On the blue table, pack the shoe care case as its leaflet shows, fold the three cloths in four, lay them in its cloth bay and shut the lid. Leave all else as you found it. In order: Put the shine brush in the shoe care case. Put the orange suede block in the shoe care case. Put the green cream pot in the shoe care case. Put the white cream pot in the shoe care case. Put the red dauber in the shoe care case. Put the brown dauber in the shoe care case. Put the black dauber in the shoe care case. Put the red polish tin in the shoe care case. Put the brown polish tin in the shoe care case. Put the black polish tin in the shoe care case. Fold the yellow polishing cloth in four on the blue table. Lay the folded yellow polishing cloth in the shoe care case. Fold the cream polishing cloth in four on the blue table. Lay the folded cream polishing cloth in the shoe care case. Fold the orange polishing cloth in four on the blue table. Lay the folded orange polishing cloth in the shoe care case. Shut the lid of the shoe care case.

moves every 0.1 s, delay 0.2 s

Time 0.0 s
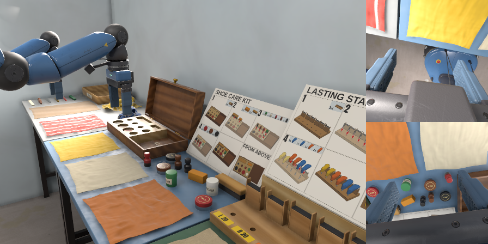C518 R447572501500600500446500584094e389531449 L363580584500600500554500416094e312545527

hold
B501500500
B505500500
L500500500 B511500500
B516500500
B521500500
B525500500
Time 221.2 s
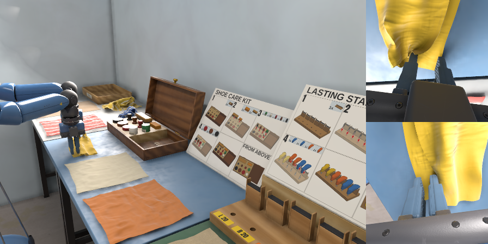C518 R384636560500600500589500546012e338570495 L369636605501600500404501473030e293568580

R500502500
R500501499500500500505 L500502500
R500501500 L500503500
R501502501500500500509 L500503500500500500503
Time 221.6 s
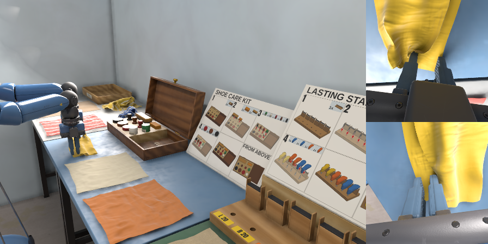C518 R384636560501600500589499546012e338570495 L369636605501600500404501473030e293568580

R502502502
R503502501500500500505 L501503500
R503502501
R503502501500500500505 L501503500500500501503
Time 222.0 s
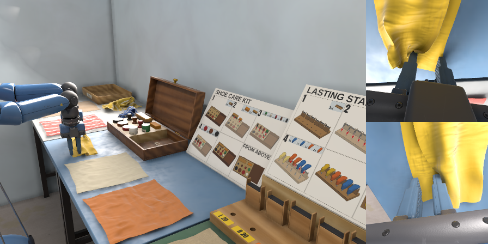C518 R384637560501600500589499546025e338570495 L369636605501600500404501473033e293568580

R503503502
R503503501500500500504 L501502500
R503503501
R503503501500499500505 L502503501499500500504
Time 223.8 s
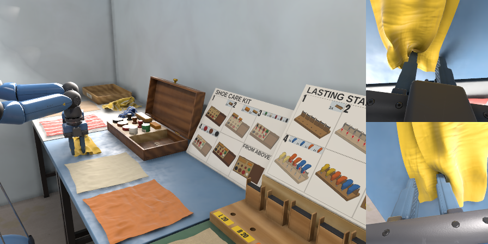C518 R386637561501600500589499546031e340570497 L370636605501600500404501473032e295568581

hold
hold
L499503500
hold
hold
R500502500 L499504500
hold
hold
R500503500
L499503500
hold
hold
L499504500
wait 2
L499503500
hold
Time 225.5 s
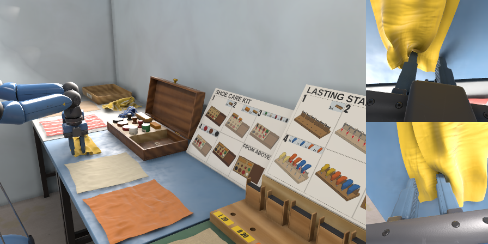C518 R386637561501600500589499546031e340570497 L370636605501600500404501473032e295568581

hold
L499504500
hold
hold
hold
L499503500
hold
hold
L499504500
hold
hold
hold
L499503500
hold
hold
L499504500
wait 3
L499503500
hold
hold
L499504500
hold
R501503500500500500496 L499504500500500500495
hold
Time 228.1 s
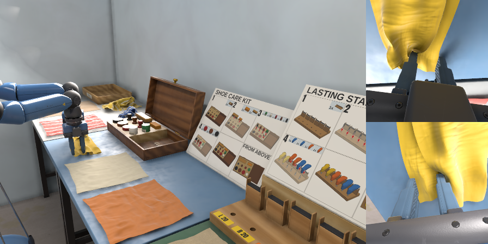C518 R386637561501600500589499546031e340570497 L370636605501600500404501473032e295568581

L499503500
hold
hold
L499504500
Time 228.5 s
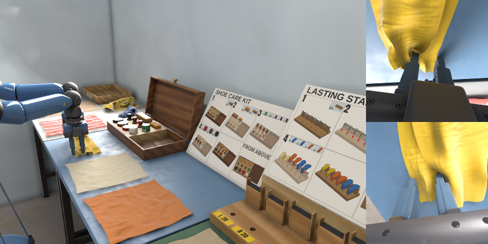C518 R386637561500600500589499546027e340570497 L370636605501600500404501473027e294568580

R500503500500500500496 L499504500500500501497
hold
R500502501500500500496 L500503500499500501495
hold
R501503500500500500496 L499504500500500500496
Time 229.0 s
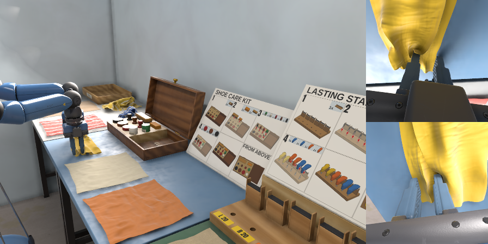C518 R386637561500600500589500547023e340570497 L370636605501600500404501473024e295568581

hold
R500503500500500499496 L498504499500500501496
hold
R500502500500500500496 L499504500500500501496
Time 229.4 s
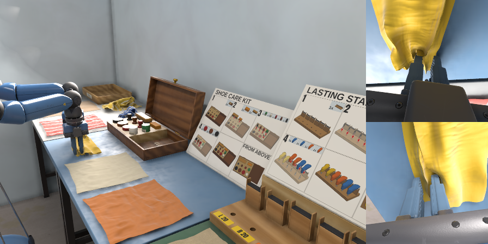C518 R386637562500600500588500547016e340570497 L370636605502600500404501473016e294568581

hold
R501503500 L499504500500500501497
R501503500500501500497
hold
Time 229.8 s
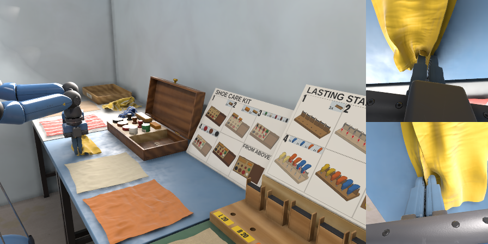C518 R386637562501600500588499547007e340570497 L370636605501600500404501473007e295568581

R500503500500500500500
hold
hold
R500503500500500500490
hold
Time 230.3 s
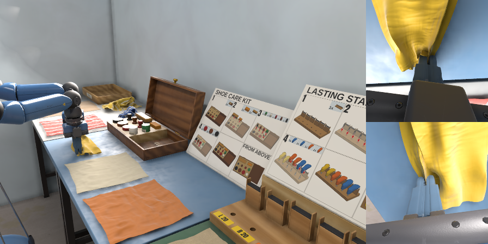C518 R387637562501600501589499546003e340570497 L371636605501600500404501473003e295568581

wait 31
R500504500
hold
R500503500
hold
hold
hold
hold
hold
hold
hold
hold
hold
hold
hold
hold
hold
hold
R502495500501500499500 L499496500500499499500
R505485501501499498500 L500486500501497498500
R507477502502499497500 L502477500502496497500
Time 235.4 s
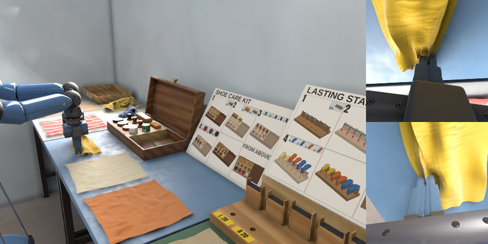C518 R387637562501600501589499546002e340570497 L371636605501600500404501473003e295568581

R508472502502499496500 L503472499502496496500
R508470501502498495500 L502470499503496496500
R508469502503498495500 L502469500503496496500
R508469502503499495500 L503469500503495495500
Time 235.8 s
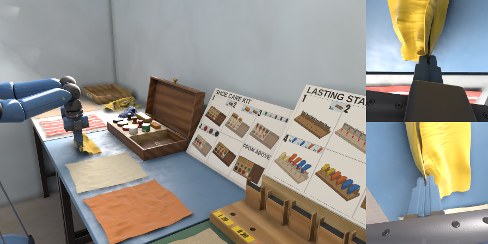C518 R389628562505600503588494547002e339570496 L371628605505600503406506468003e292569579

R509469502503499495500 L504470500502495495500
R509469503503499495500 L504470500502496495500
R508469503503499494500 L503469501503496494500
R508469502503499494500 L503469500503496493500
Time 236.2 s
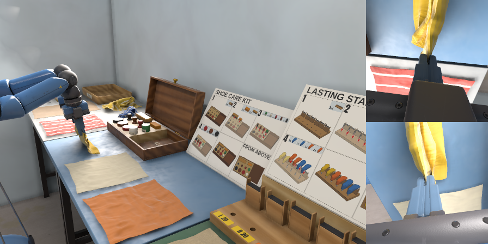C518 R393614563513599508586485549002e339570495 L372614605512599507409514461003e289569578

R508469502504499494500 L504469500503496493500
R508469502504499493500 L504469500503496493500
R508469502503498493500 L504469500503496494500
R508469502503498494500 L504470500503496494500
